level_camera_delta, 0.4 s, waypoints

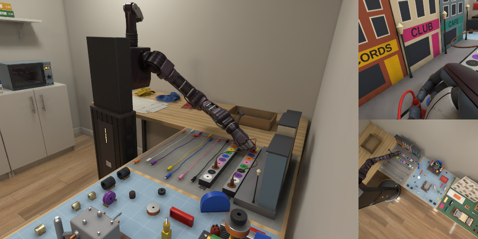R 349 443 859, 76 64 -9, -10 -3 -100, 2, tips 16 28 91, 15 48 91, 6 38 53, -8 36 47, -18 35 43. Base. Camera 490, 1 35 94, 100 -3 0

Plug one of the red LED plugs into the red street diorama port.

R500506501501500506498t501517491i503485490m500500500r500499500l500500500 B500500500
